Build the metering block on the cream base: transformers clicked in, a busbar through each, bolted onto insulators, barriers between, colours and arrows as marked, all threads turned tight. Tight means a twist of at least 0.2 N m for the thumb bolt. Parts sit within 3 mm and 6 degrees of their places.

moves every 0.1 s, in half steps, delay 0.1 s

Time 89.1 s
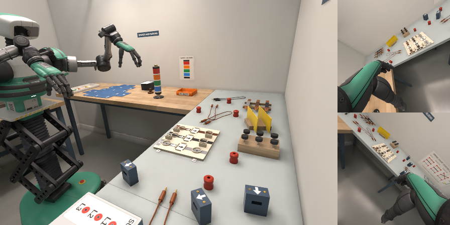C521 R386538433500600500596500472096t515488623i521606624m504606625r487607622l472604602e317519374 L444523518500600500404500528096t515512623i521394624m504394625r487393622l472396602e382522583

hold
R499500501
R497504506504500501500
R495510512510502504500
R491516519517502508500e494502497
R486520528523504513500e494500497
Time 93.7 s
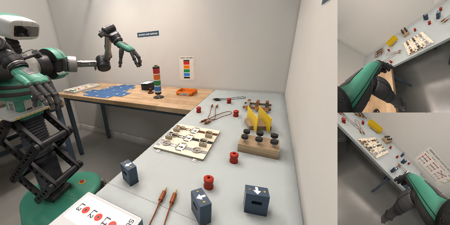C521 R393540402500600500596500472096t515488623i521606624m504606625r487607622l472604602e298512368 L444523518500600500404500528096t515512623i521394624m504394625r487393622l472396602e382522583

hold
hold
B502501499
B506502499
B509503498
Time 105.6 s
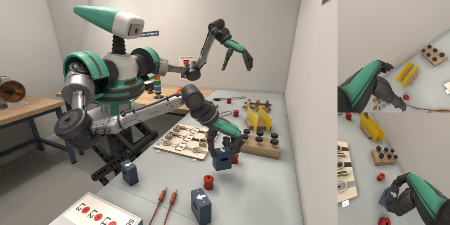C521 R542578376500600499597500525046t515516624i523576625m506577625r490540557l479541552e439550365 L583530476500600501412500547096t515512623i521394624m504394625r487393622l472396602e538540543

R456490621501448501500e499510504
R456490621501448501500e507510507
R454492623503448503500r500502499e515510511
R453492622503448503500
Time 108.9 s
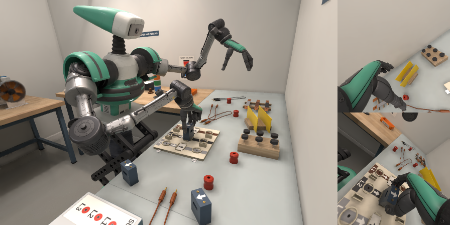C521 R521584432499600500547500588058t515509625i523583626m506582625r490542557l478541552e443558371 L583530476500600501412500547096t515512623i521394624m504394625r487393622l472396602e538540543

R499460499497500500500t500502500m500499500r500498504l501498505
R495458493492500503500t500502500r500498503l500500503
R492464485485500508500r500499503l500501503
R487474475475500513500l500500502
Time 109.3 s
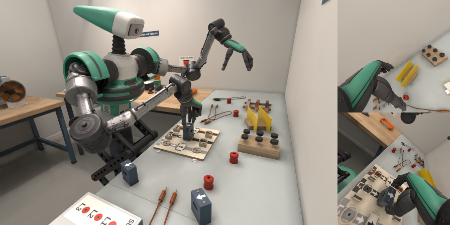C521 R521578432498600498547503588056t515511625i523582626m506582625r490540562l479539557e445556371 L583530476500600501412500547096t515512623i521394624m504394625r487393622l472396602e538540543

R484484473471500514500r500500502
R487496478475500513500r500500502
R491506486485500508500r500501501
R495518493492498503500r500501501
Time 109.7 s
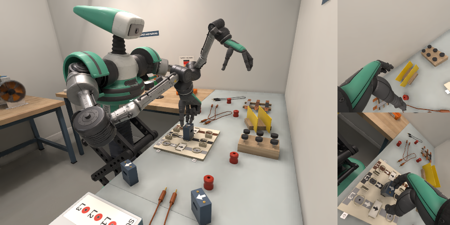C521 R518574426490598481546522586056t515512625i523582626m506582625r490539565l478539559e450550370 L583530476500600501412500547096t515512623i521394624m504394625r487393622l472396602e538540543

R500524497
R500530500
R499538499
R497538495i500504501
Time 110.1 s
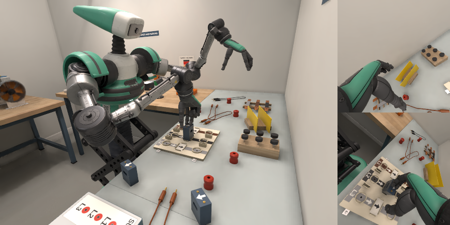C521 R518577426490597478546524586052t515512625i523578625m506580625r490540566l478539559e450551371 L583530476500600500412500547096t515512623i521394624m504394625r487393622l472396602e538540543

Ri501507501m501505501
Ri501509502m501506502
R495528490i501510502m501507502
R495510490i501511502m501508502
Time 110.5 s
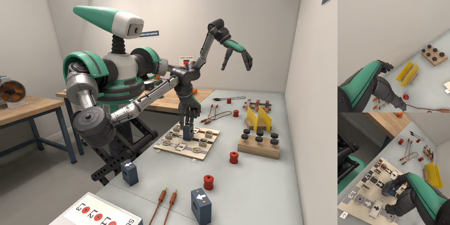C521 R518577427491598480546522586050t515512625i523576624m506578624r490540566l478539559e449551371 L583530476500600500412500547096t515512623i521394624m504394625r487393622l472396602e538540543

R497488492i501511502m501508502
R498472496i501510501m501507501
R500460500m500503501e517474499
R499468501i500497500m500497500
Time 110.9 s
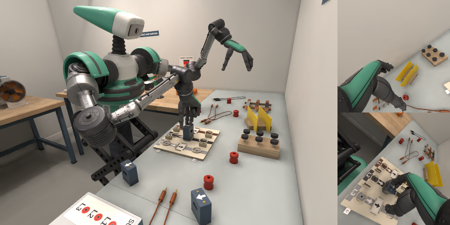C521 R518575425489597479545524586059t515512625i524587626m507586626r490540566l478539559e450550370 L583530475500600501412500547096t515512623i521394624m504394625r487393622l472396602e538540543

Ri499494500
Rm500496499
hold
R498500496500502500500t500502500m499496499
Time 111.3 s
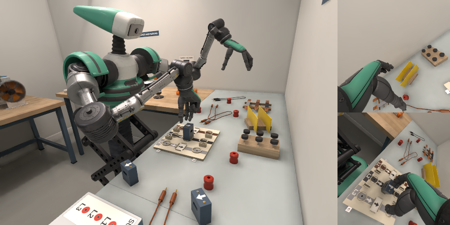C521 R517571425488597477545525585056t515512625i524583626m507583626r490540566l478539559e451547370 L583530476500600501412500547096t515512623i521394624m504394625r487393622l472396602e538540543

R483502482503504500500t500504500i500496500m500495500
R465504461504508498500i500496499m500495500
R444508436508512497500t500504500i500496499m500496500
R429510417510514495500m500498500
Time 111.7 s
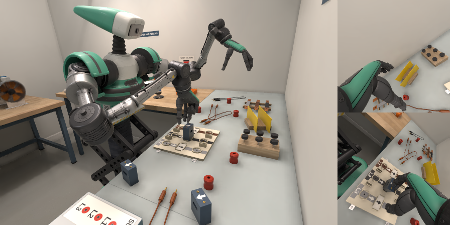C521 R514571422488597479548524584049t515515625i523579626m507578625r490540566l478539559e446548368 L583530476500600501412500547096t515512623i521394624m504394625r487393622l472396602e538540543

R419512408511516494500t501514498i500493499m500493498r500500498l501500499
R416512405511516494500t500502500i500499501m500499500r499500500l501500500
R414512404511518494500t501513498i500493500m500494499r500500498l500500499
R415512403511518494500t499494501i500502501m500503501r500500501l500500501
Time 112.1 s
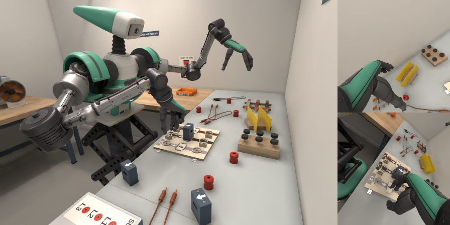C521 R499574404491599487558516580035t516524624i523574625m507573624r490540565l479539559e418544360 L583530475500600501412500547096t515512623i521394624m504394625r487393622l472396602e538540543

R414512401511518494500i500501500
R415512403510516492500e372352535
R418510405508516491500e403366548
R424508413508516491500
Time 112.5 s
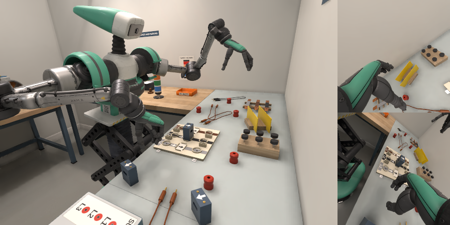C521 R481576386496600495567507574041t515519625i523575626m507575625r490540566l479539560e387520363 L583530475500600501412500547096t515512623i521394624m504394625r487393622l472396602e538540543

R441506431507514495500
R456508453505508497500
R479504476501504499500
R492500490
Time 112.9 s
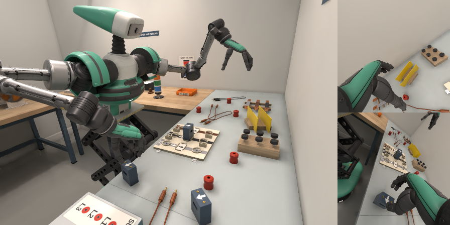C521 R469578372500600500574500567042t514518625i523575626m507575625r490540566l479539560e376506371 L583530476500600501412500547096t515512623i521394624m504394625r487393622l472396602e538540543

hold
hold
hold
R500518503
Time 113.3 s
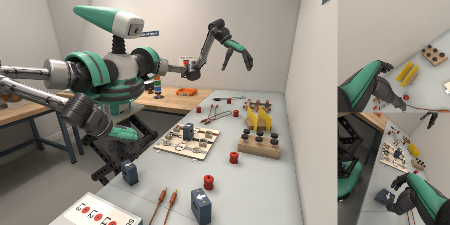C521 R468578370500600500574500567043t514518625i524575626m507575625r490540566l479539560e376505372 L583530476500600501412500547096t515512623i521394624m504394625r487393622l472396602e538540543

R499536504501498501500
R499544504
R500538503
R500522503
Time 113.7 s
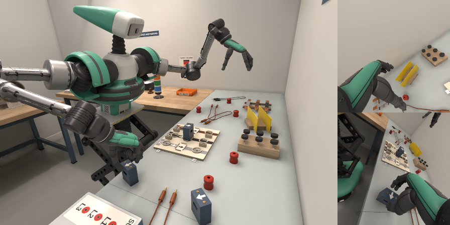C521 R468583371500600501574500568043t514518625i523575626m507575625r490540566l479539560e377507370 L583530476500600501412500547096t515512623i521394624m504394625r487393622l472396602e538540543

hold
hold
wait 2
Rt501507500i500494500m500495500
Rt501513500i500488500m500489500
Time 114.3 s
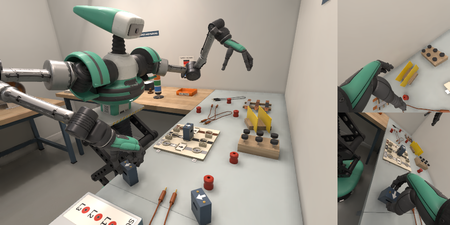C521 R468586371500600501574500568043t514518625i523575626m507575625r490540566l479539560e378508369 L583530476500600501412500547096t515512623i521394624m504394625r487393622l472396602e538540543

Rt500513500i500487500m500488500
R500500500t500506500m500489500
Rt501509497i499497498m500498498r500500499l500500499
Rt503523491i498492496m499493495r500500497l500500497
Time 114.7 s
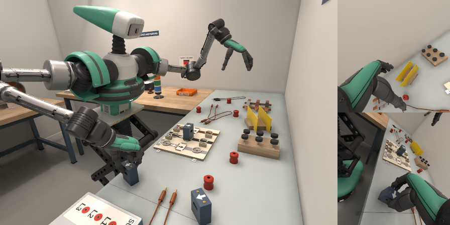C521 R468586371500600501574500568026t515525626i524566626m507566626r490540566l479539560e378508369 L583530476500600501412500547096t515512623i521394624m504394625r487393622l472396602e538540543

Rt504536485i498486494m499488493l501500497
Ri498484495m499486494r500500497
R501488501500498500500i498481494m499484493r500500497l501501497
R503468503500496500500
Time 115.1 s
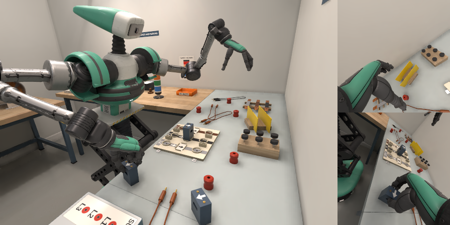C521 R468586371500600501574500568024t515529624i523567625m506568625r490540563l479539557e378508369 L583530475500600501412500547096t515512623i521394624m504394625r487393622l472396602e538540543

R513460512500484500500r500500497
R527466527500466500500r500500497l500500498
R541480542500448500500
R551488551500438500500r500501497l500500498
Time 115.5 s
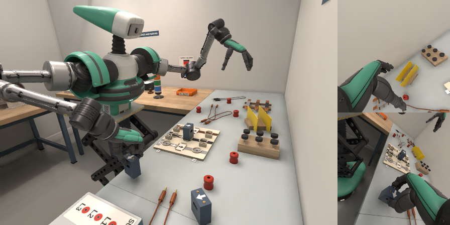C521 R471580374500600500565500576024t515528624i523567625m506567625r490540560l479540554e380511368 L583530476500600501412500547096t515512623i521394624m504394625r487393622l472396602e538540543

R554492557500432500500
R556492558500430500500
R556490558500430500500r499501499l500501499
R556490558500430500500
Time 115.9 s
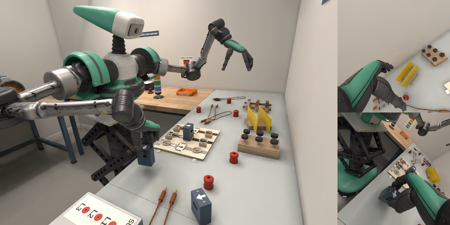C521 R481579384500600500524500597024t515528624i523567625m506567625r491541557l479540552e397532360 L583530475500600501412500547096t515512623i521394624m504394625r487393622l472396602e538540543

R556490558500430500500
R556492558500430500500r500502499l500501499e633542517
R556490558500430500500e628510518
R554490557499430499500e621480520
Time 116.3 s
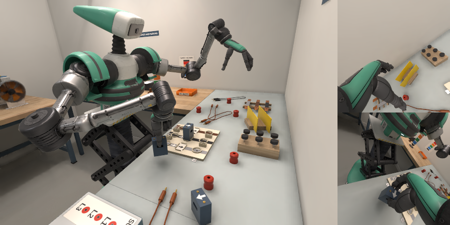C521 R493577396500600500475500597024t515528624i523567625m506567625r490542556l478541551e424547361 L583530475500600501412500547096t515512623i521394624m504394625r487393622l472396602e538540543

R553490555499430499500e615460525
R551490557500430500500e609450531
R548494554500434500500e603448538
R546498547500440500500e589452542
